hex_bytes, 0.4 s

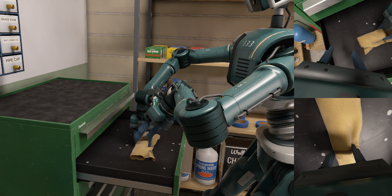R -2 488 1025, 1 100 0, 98 -1 -21, 52. L 2 360 813, -57 81 14, 62 31 73, 58. Base. Camera 1265, 1 26 96, 100 -3 0

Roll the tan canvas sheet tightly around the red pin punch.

7EE77E8008008008009DA80080080080080080078B800800800
